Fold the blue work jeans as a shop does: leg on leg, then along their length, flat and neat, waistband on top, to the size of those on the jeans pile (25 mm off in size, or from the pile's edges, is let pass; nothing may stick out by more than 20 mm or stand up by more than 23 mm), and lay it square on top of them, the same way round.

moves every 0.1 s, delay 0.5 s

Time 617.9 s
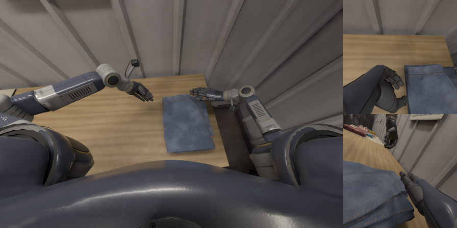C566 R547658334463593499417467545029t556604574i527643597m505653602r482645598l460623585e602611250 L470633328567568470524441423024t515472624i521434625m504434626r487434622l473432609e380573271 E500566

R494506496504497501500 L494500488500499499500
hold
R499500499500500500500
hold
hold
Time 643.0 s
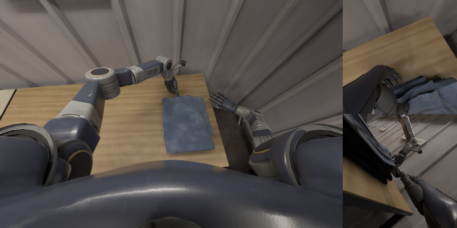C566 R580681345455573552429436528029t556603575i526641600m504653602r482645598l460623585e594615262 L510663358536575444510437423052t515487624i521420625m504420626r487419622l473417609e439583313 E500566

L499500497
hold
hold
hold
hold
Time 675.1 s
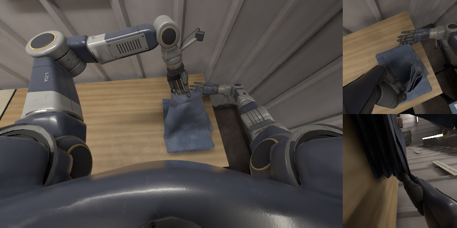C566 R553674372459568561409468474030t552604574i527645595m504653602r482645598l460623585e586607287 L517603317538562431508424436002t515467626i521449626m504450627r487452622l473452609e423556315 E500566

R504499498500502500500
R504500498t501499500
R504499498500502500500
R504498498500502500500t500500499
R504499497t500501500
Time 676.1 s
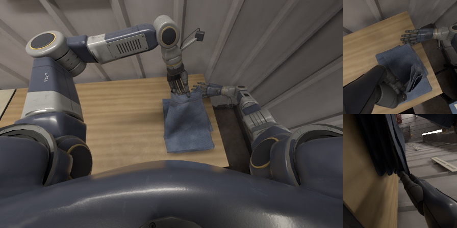C566 R559674371462569562408468479030t556604574i527644597m504653602r482645598l460623585e588607284 L517603317538562431508424436002t515467626i521449626m504450627r487452622l473452609e423556315 E500566

R498498498
R498498497
hold
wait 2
R502498499500501499500e503497502
R506498499500502499500e505497501
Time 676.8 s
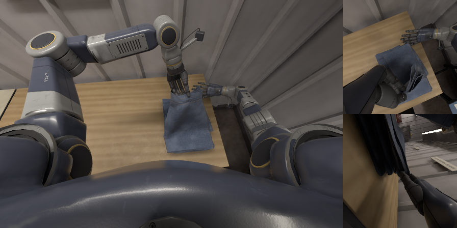C566 R559674371463569562407468480029t556604574i527644597m504653602r482645598l460623585e588608283 L517603317538562431508424436002t515467626i521449626m504450627r487452622l473452609e423556315 E500566

R511498499500503500500
R513498498500504500500
R515498496500504500500
R516498494500505500500
R517498492499506501500
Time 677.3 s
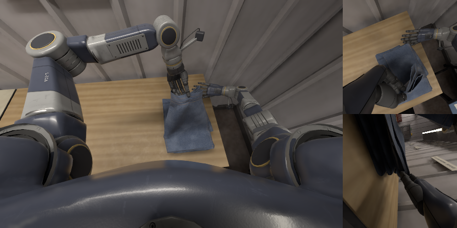C566 R561674371464569563407468481029t556604574i527644597m504653602r482645598l460623585e589607283 L517604317538562431508424436002t515467626i521449626m504450627r487452622l473452609e423556315 E500566

R516499491498506501500
R515499490496506501500
R513500488495506502500
R511501486494505503500
R510501485493503504500
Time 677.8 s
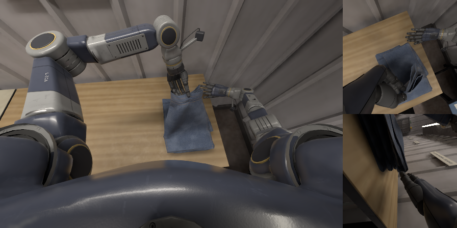C566 R570674369469569565406467490029t556604574i527644597m504653602r482645598l460623585e593608277 L517603317538562431508424436002t515467626i521449626m504450627r487452622l473452609e423556315 E500566

R507501484493502504500
R504503483493501504500
R502504482493500505500e504499497
R500505482494500506500e503499497
R499506482494500506500e499500498
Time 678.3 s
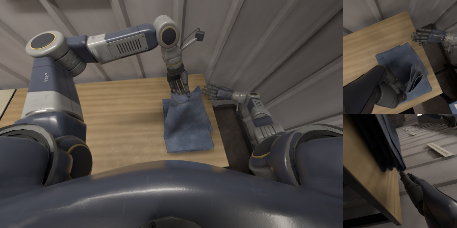C566 R577675363472574560407462503029t556604574i527644597m504653602r482645598l460623585e596610270 L517603317538562431508424436002t515467626i521449626m504450627r487452622l473452609e423556315 E500566

R497506482494500505500
R496505484495500505500
R495505486496499505500
R496503489497499503500
R497502492497500502500
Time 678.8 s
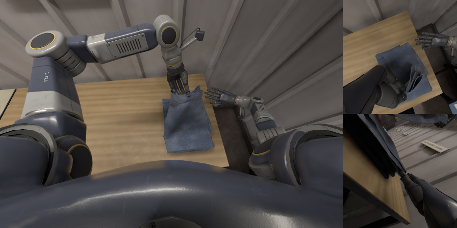C566 R578678352464579550412453510029t556604574i527644597m504653602r482645598l460623585e597611267 L517603317538562431508424436002t515467626i521449626m504450627r487452622l473452609e423556315 E500566

R498501495
hold
hold
R499494497500499500500
R499488496499498500500
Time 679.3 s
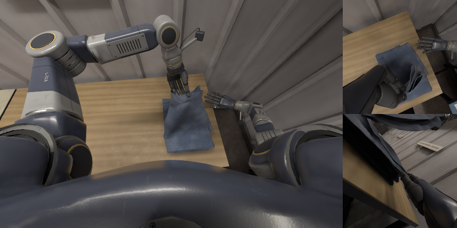C566 R577681346458579545415448513029t556604574i527644597m504653602r482645598l460623585e596612266 L517603317538562431508424436002t515467626i521449626m504450627r487452622l473452609e423556315 E500566

R499483494497497500500
R498480493495496500500
R493483492494494501500
R487489491493492501500e506493505
R480494490494492500500e503496504
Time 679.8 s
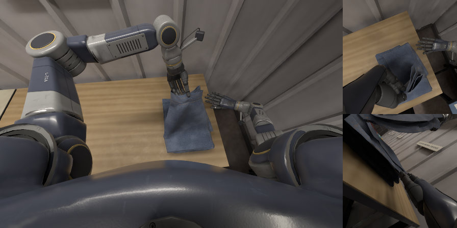C566 R577678345457580542415448512029t556604574i527644597m504653602r482645598l460623585e597612264 L517603317538562431508424436002t515467626i521449626m504450627r487452622l473452609e423556315 E500566

R474497490495493500500e499501500
R472499490495494501500e497503499
R472499491496495501500e496504500
R471498492497495500500e496503500
R471498492497495500500
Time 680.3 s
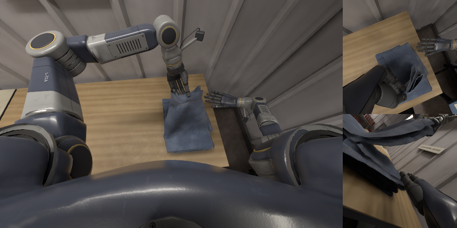C566 R570672340452584527414449507029t556604574i527644597m504653602r482645598l460623585e600610262 L517604317538562431508424436002t515467626i521449626m504450627r487452622l473452609e423556315 E500566

R471499492497495500500
R471500492497496500500
R471500492497496500500
R471501492497496500500
R472502493498497500500e495502504
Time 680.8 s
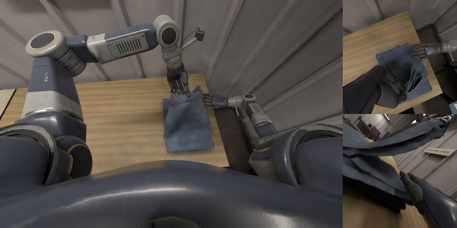C566 R556672336450585517414449503029t556604574i527644597m504653602r482645598l460623585e598612261 L517603317538562431508424436002t515467626i521449626m504450627r487452622l473452609e423556315 E500566

R472502493498497500500e496502504
R474503493498497500500e494503504
R477503493499498500500e493503503
R482502495
R487501496500499500500
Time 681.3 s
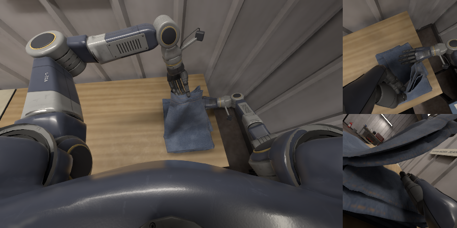C566 R540673332449586508414449499029t556604574i527644597m504653602r482645598l460623585e594614261 L517603317538562431508424436002t515467626i521449626m504450627r487452622l473452609e423556315 E500566

R493500498
R498499499
hold
hold
hold
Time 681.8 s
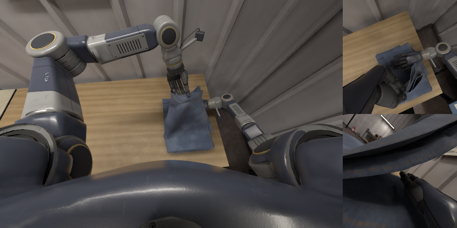C566 R529675329449586504414449497029t556604574i527644597m504653602r482645598l460623585e592616262 L517604317538562431508424436002t515467626i521449626m504450627r487452622l473452609e423556315 E500566

hold
hold
R500500500
hold
R500499499
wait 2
R499500499
R499503499
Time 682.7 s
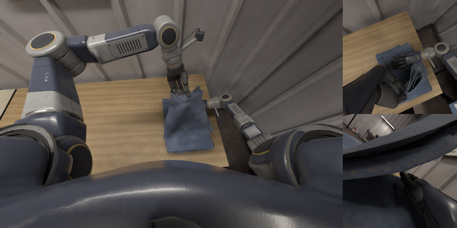C566 R529675329449586504414449497029t556604574i527644597m504653602r482645598l460623585e591616262 L517604317538562431508424436002t515467626i521449626m504450627r487452622l473452609e423556315 E500566

R499504498
R499505498499500499500
R500505499
R500504499
R500504499
R499504500
R499503502
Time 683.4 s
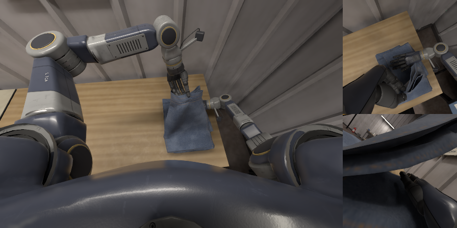C566 R528677329449586504414449497029t556604574i527644597m504653602r482645598l460623585e591616263 L517604317538562431508424436002t515467626i521449626m504450627r487452622l473452609e423556315 E500566

R499503503
R499503502
R499503502
R499503503
R500503503
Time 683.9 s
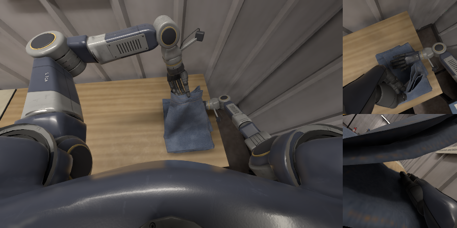C566 R528679330450586503414450497029t556604574i527644597m504653602r482645598l460623585e590617265 L517604317538562431508424436002t515467626i521449626m504450627r487452622l473452609e423556315 E500566

R499503503
R499503503
R499503503
R500504503i500499501
R499503502
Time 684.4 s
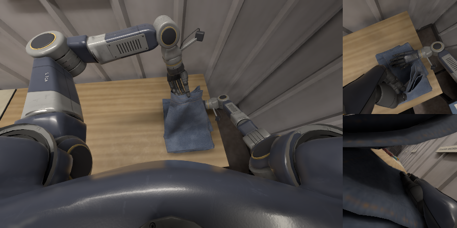C566 R528681332449586504414450497030t556604574i527644596m504653602r482645598l460623585e588616268 L517604317538562431508424436002t515467626i521449626m504450627r487452622l473452609e423556315 E500566

Rt499500501
Ri499499501
hold
hold
Rt498500501
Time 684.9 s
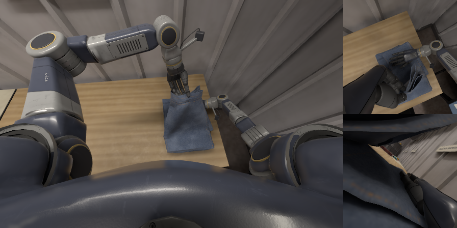C566 R528683334449586504414449497029t556604574i527644596m504653602r482645598l460623585e587616271 L517604317538562431508424436002t515467626i521449626m504450627r487452622l473452609e423556316 E500566

hold
Ri500498502
Rt499500502
hold
R499498499i500499501
R500493499t499500501
R501486500
R502480500t498501500e511496495
R509481500501501500500t500501499i500501499e513495494
R519485501502502500500t499501499
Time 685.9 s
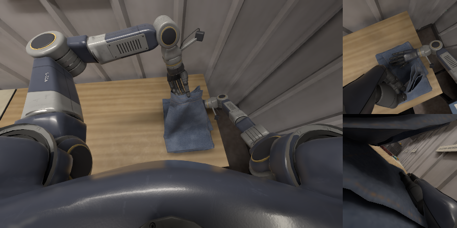C566 R528683334449586504414449497030t556603575i527643597m504653602r482645598l460623585e587616271 L517604318538562431508424436002t515467626i521449626m504450627r487452622l473452609e423556316 E500566

R525490501502503500500
R527494502502503500500t501500500
R528496503502503501500 L499499499
R528497503502503500500t499500500
R527498503502503500500t497501500e507494499
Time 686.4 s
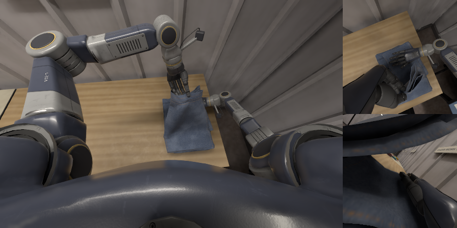C566 R532674335450586505413450498029t555604575i527643597m504653602r482645598l460623585e593614266 L517603317538562431508424436002t515467626i521449626m504450627r487452622l473452609e423556315 E500566

R528499503503504500500e507494500
R528499504503505500500t499501500e506495500
R527499504503505500500t502500500
R527500504504504500500
R527501506504505500500
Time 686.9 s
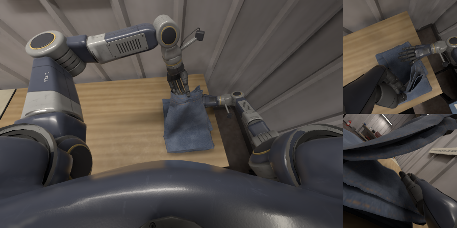C566 R549672337450586513414449501029t555604575i527643597m504653602r482645598l460623585e596612264 L517603317538562431508424436002t515467626i521449626m504450627r487452622l473452609e423556315 E500566

R526501506504505499500
R526501506505506499500
R523503505505507499500
R518505505506507499500
R510509504507507500500
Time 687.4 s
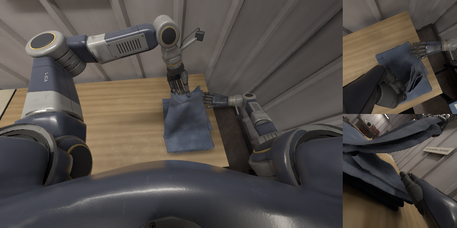C566 R563672340451584522414449505029t555604574i527643597m504653602r482645598l460623585e598611264 L517603317538562431508424436002t515467626i521449626m504450627r487452622l473452609e423556315 E500566

R503514503507507500500
R500515502505505499500
R499512502503503499500
R498508501
R499502499
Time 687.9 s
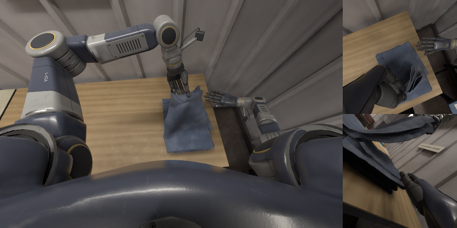C566 R576674344455582536415448511029t555604574i527643597m504653602r482645598l460623585e598611264 L517603317538562431508424436002t515467626i521449626m504450627r487452622l473452609e423556315 E500566

hold
hold
hold
R499499499
hold
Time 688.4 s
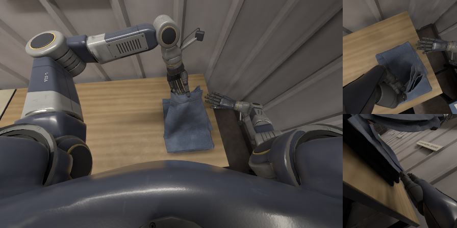C566 R577681346458579545416448513029t556604574i527643597m504653602r482645598l460623585e595612265 L517603317538562431508424436002t515467626i521449626m504450627r487452622l473452609e423556315 E500566

hold
hold
hold
R501492500e506496498
R504485501498502499500e509496492
R504479502495504499500e508498486
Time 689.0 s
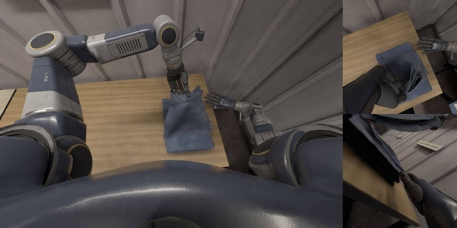C566 R577681346458579544416448513029t556604574i527643597m504653602r482645598l460623585e595612265 L517603317538562431508424436002t515467626i521449626m504450627r487452622l473452609e423556315 E500566

R502476503492507499500e508499482
R500477504489509498500e509497484
R498478505488509498500e509496488
R496481505489509498500e508495492
R495485505489510498500
R495488505488510499500
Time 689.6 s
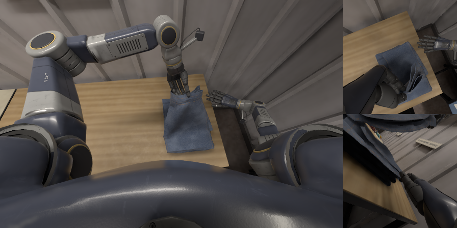C566 R578674347461582542416450520029t556604574i527643597m504653602r482645598l460623585e599611259 L517603317538562431508424436002t515467626i521449626m504450627r487452622l473452609e423556315 E500566

R494489506488510499500
R494490506488510498500
R494491505488509498500
R494491505489509498500
R493491506489510498500e511485512
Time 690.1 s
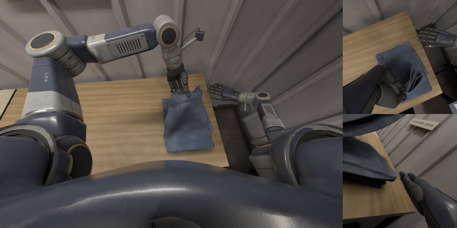C566 R578665350471591528420461545029t556604574i527643597m504653602r482645598l460623585e604609254 L517603317538562431508424436002t515467626i521449626m504450627r487452622l473452609e423556315 E500566

R492492506488510498500
R493492506488509498500
R493492507488509498500
R492493507488510498500
R492493506489510498500
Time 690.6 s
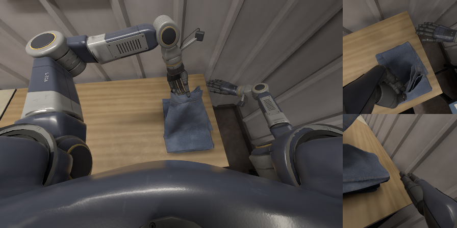C566 R575660353478597511429476567029t556604574i527643597m504653602r482645598l460623585e609602257 L517603317538562431508424436002t515467626i521449626m504450627r487452622l473452609e423556315 E500566

R492493506489510498500
R490493507488510498500e500481525
R489494507488509498500e498481527
R488494507488509498500
R487494507488510498500
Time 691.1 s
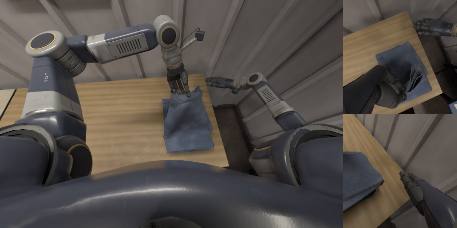C566 R572657357482598491443497582029t556604574i527643597m504653602r482645598l460623585e612593267 L517603317538562431508424436002t515467626i521449626m504450627r487452622l473452609e423556315 E500566

R486495506488510498500
R485495506489509498500
R484495507489509498500
R484495507488510498500
R483495507488510498500
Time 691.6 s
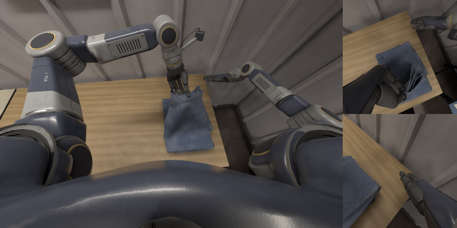C566 R566653360482594472459519589029t556604574i527643597m504653602r482645598l460623585e611584281 L517603317538562431508424436002t515467626i521449626m504450627r487452622l473452609e423556315 E500566

R483496507489509498500
R484497507490508498500
R485497506490508498500
R488498504493506498500
R492498502495504499500
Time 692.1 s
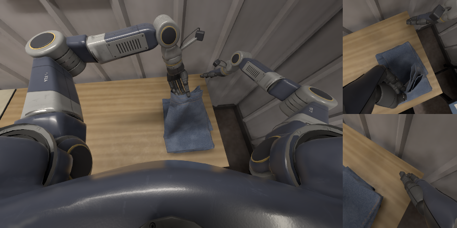C566 R558651364478586454477541588029t556604574i527643597m504653602r482645598l460623585e603578294 L517603317538562431508424436002t515467626i521449626m504450627r487452622l473452609e423556315 E500566

R496498500e491496507
hold
hold
hold
hold
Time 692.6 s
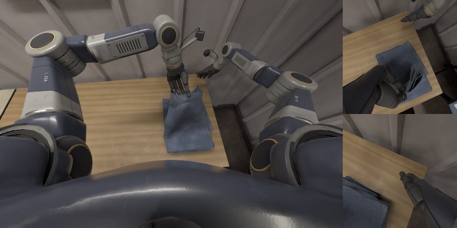C566 R551650367474578443491557582029t556604574i527643597m504653602r482645598l460623585e593576303 L517603317538562431508424436002t515467626i521449626m504450627r487452622l473452609e423556315 E500566

hold
Rt510492504i499496505m500498502
Rt523467520i497486514m500487511r501494506l501498502
Rt514438538i495472523m500472518r503483515l503496505
Rt479416544i496471520m500470516r504477517l507491511
Rt441416529i498481511m500474510r504473516l510483515
Rt450446511i499488505m500481505r502481509l507489510
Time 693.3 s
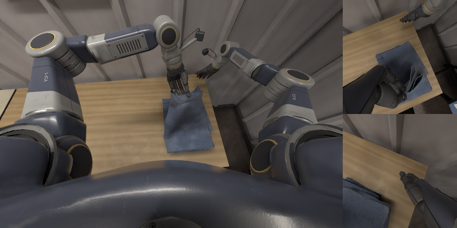C566 R550650367473577442492558581030t556603575i527643597m504653602r482645598l460623585e592576304 L517603317538562431508424436002t515467626i521449626m504450627r487452622l473452609e423556315 E500566

Rt468473498m500488502r501487505
Rt488491497m500494501l502497502
Rt494504500i500497500m500494500r500493501l501496503
R496500498t498515501i500491500m500487501r500487500l501491505
R493501498t499515501m500487500r500488500l501491505
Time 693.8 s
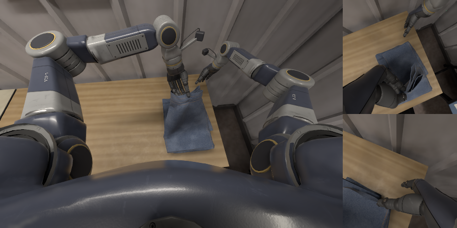C566 R550650367473577442492558581096t527497626i521606624m504612624r487613620l470608600e592576304 L517603317538562431508424436002t515467626i521449626m504450627r487452622l473452609e423556315 E500566

R490501498499500499500t500512500i500494498m500488500r500489500l501491504
R487502498t500511500i500492499m500488500r500488500l500491503
R485502497t500506500i500489500m500488500r500488500l500491502
R484502497499500500500t500505500i500494500m500495500r500495500
R483503497499499499500i500495500m500496500r500496500l500496500
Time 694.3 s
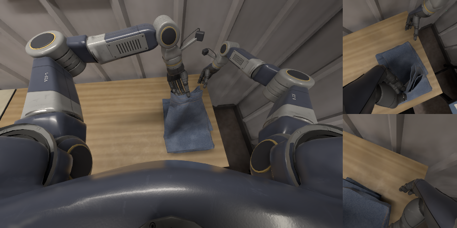C566 R549650367473577442492558581081t515500625i521594627m504598625r487598622l472598606e592576304 L517603317538562431508424436002t515467626i521449626m504450627r487452622l473452609e423556315 E500566

R483503497499500499500t500504500i500499500m500499500
R483503497499500499500t500501500i500498500m500498500
R484503497t500504500i500497500m500498500
R483503496499500500500t500499500i500499500m500499500
R483504496499500500500e487499507
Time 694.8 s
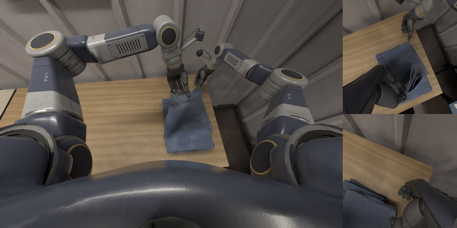C566 R542652367474576441492560580055t515512625i521582625m504582625r487583622l472585610e587577306 L517603317538562431508424436002t515467626i521449626m504450627r487452622l473452609e423556315 E500566

R483504496499499499500e486499507
R484503497499500499500e486502505
R484504496e487503505
R484505496
R485506496500500500500
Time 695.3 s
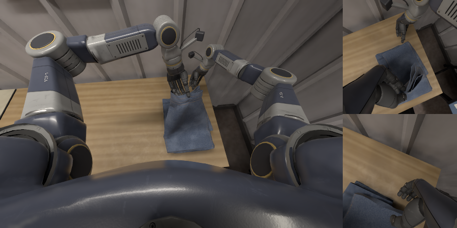C566 R532654365475575439493562578050t515514625i521580625m504580625r487581622l472583610e582578309 L517603317538562431508424436002t515467626i521449626m504450627r487452622l473452609e423556315 E500566

R486506496
R486507495
R486508494
R488508493
R491507494
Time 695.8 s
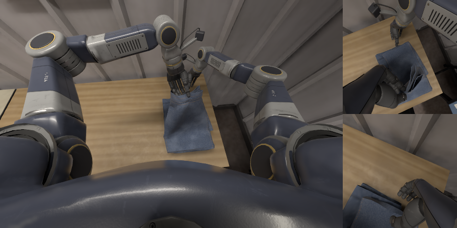C566 R524657364476574438493563578051t515514625i521580625m504580625r487581622l472583610e576579311 L517603317538562431508424436002t515467626i521449626m504450627r487452622l473452609e423556315 E500566

R495505494
R498504495
R499502496
hold
hold
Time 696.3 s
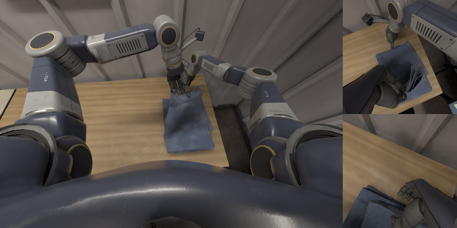C566 R517661362476574438493563578051t515514625i521580625m504580625r487581622l472583610e573581311 L517603317538562431508424436002t515467626i521449626m504450627r487452622l473452609e423556315 E500566

R500500498t500496500i500504500m500504500r500504500l500504500
R501501497501499500500t500493500i500507500m500507500r500506500l501504500
R501501496502499500500
R501501495502500500500t500497500l500502500
R502501495503500500500
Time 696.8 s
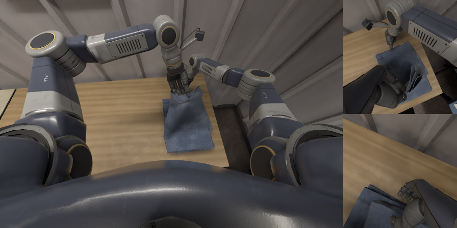C566 R516663361476574438493563578051t515514625i521580625m504580625r487581622l472583610e573582310 L517603317538562431508424436002t515467626i521449626m504450627r487452622l473452609e423556315 E500566

R502501495503500500500l500501500
R502501494502500500500
R502502495502500500500
R501501496502500501500
R501500497
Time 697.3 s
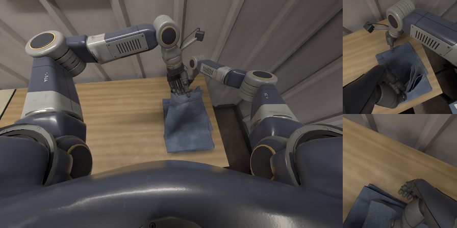C566 R516664359476577440492560580065t515507625i521587625m504587625r487587622l472589609e576583309 L517603317538562431508424436002t515467626i521449626m504450627r487452622l473452609e423556315 E500566

R500500498501500500500
hold
hold
hold
R500501498
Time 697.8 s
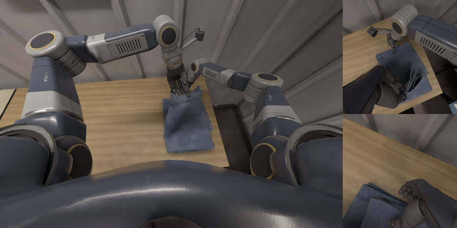C566 R517665358476578443492557582065t515507625i521587625m504587625r487587622l473589609e580583308 L517603317538562431508424436002t515467626i521449626m504450627r487452622l473452609e423556315 E500566

R500502498
R500503499
R499504499e495499502
R499504498
R500503499
R500503499
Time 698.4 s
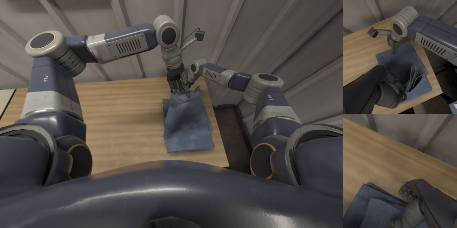C566 R517666358476579443492557582065t515507625i521587625m504587625r487587622l473589609e580584307 L517603317538562431508424436002t515467626i521449626m504450627r487452622l473452609e423556315 E500566

R500503499
R500503498
R500503498
R500503499
R500503499
